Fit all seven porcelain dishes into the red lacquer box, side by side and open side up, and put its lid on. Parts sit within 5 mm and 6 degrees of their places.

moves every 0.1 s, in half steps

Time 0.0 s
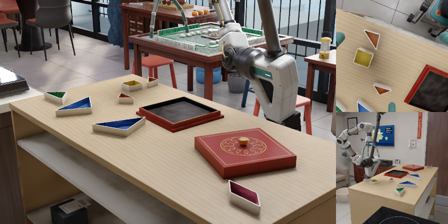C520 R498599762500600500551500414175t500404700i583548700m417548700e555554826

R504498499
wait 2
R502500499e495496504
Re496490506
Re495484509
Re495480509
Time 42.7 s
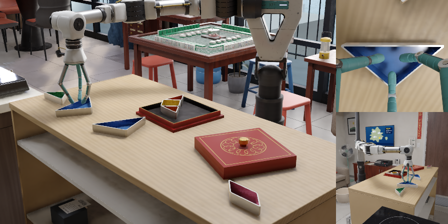C520 R417650693500600500588500547036t500475700i521512699m479512700e468577768

R505536502t500490500i509505500
R505522502
R505510502
hold
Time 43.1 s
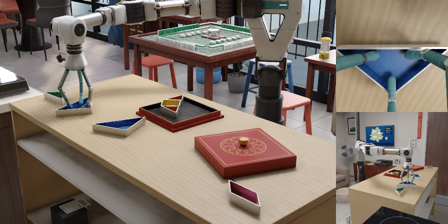C520 R417655693500600500589500547051t500468700i528516699m472516700e468578769

hold
hold
Rt500485500i513508500m487508500
Rm479513501
Ri510506500m479512500
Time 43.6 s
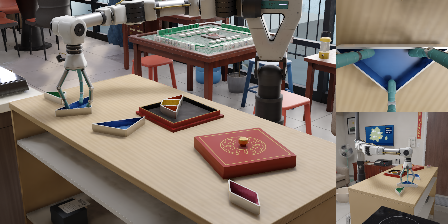C520 R418655693500600500589500547076t500456700i537522700m460523700e468578769

Rt500495500m487507499
Rt500493500i505501500m479513498
Rt500491500i509500500m476515498
Rt500489499i512499500m477516498
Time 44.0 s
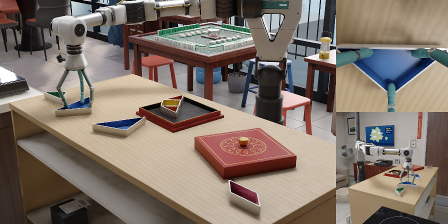C520 R417655693500600500589500547078t500456699i537524699m458523700e468578769

Rt500487499i515498500m477517498
Rt500486500i518497500m478518498
Rt500486501i520497500m478519498
hold
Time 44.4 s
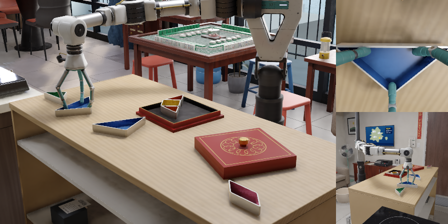C520 R418655693500600500589500547081t500451699i541523700m462523699e468578769

hold
hold
R504464500500498500500
R514430499500492500500
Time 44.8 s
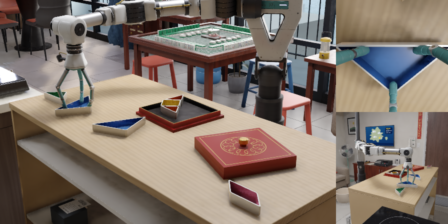C520 R417653693500600500588500547083t500448700i543524700m464524699e468578769

R549404489500466500500
R591400481500436500500
R626426471500410500500
R644456466500396500500
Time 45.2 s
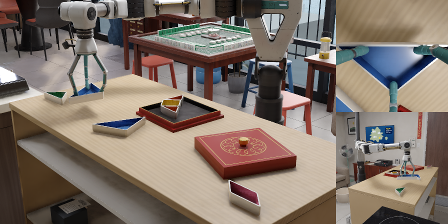C520 R431639690499600499567501575084t500447700i543524700m464524699e468575772

R647482465500388500500
R646494466499386498500
R640496468501384497500
R636496469501384497500
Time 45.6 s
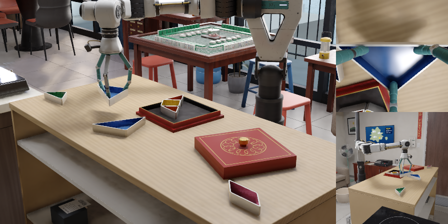C520 R454638684500600499508501600084t500447700i543524700m464524699e468575773

R633496471500384500500
R630496470500386500500
R630496470500386500500e503502469
R632496469499386498500
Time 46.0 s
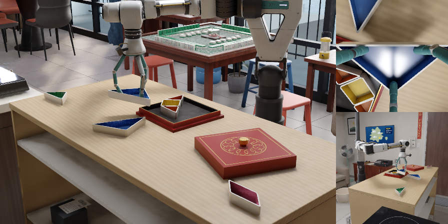C520 R475638678500600499446500584084t500447700i543524700m464524699e468576768

R636496467499384498500
R640496468499384498500
R646496467500386500500
R654496464500388500500
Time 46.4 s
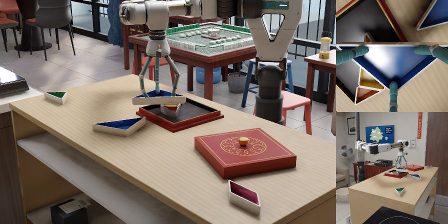C520 R498638673500600499406501535084t500447700i543524700m464524699e470577759

R652498465500398500500
R642502467500414500500
R611510475500444500500
R579516483500470500500
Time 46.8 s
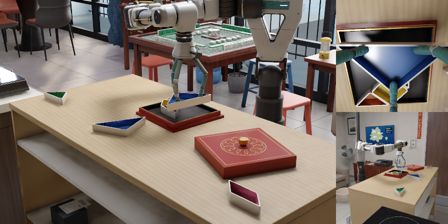C520 R519640668500600500400500490084t500447700i543524700m464524699e474579744

R546514492
R523508497
R509502501499500498500
hold
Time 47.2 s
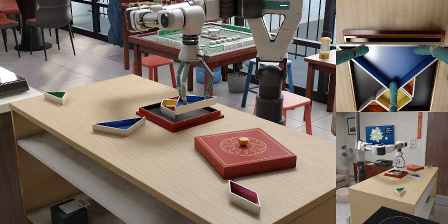C520 R523642667501600500401501487084t500447700i543524700m464524699e475581741

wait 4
R501496502
hold
hold
R504506505
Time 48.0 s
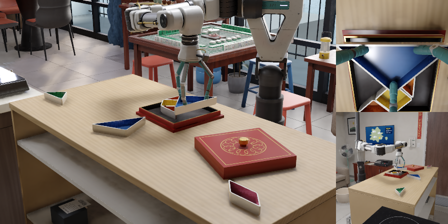C520 R522642667501600500401501488084t500447700i543524700m464524699e475581741

R505516507
R505524507e497504510
R501526504e497504510
R501528502
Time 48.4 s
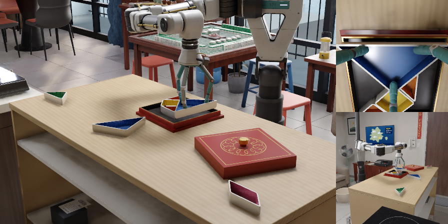C520 R523646667501600500401501488084t500447700i543524700m464524699e475581742

R501532502
R502530499
R501524497
R501516497
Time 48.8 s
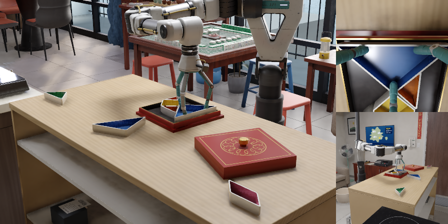C520 R522651667501600500401501488084t500447700i543524700m464524699e475583742

R502510499
hold
R503500501
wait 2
Rt500502499i495499499m514487500
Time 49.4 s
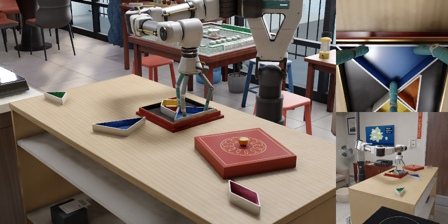C520 R522652667501600500401501488084t500447700i543524700m464524699e475584742

Rt500504499i492498499m514486500
Rt500505499i490498499
R503500501t500501500i498500500
Rt500498501i503501501
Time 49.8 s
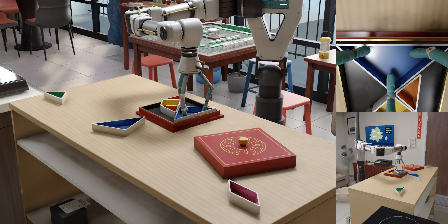C520 R522652667501600500401501488064t500451699i535522699m478511699e475584742

Ri505501501
hold
hold
hold
R490462497500496500500t500505500i495497500m495505500
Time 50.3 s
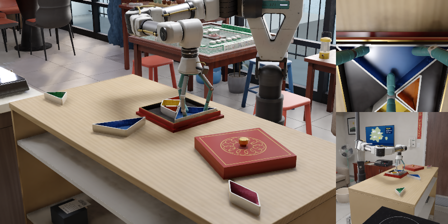C520 R522652667501600500401501488068t500449700i540523700m478511699e475584742

R470432490500488500500t500511500i490494500
R427424473498474501500t500512500i489494500
R387444459500460500500t500512500i495497500
R356468448500448500500t500505500i496498500
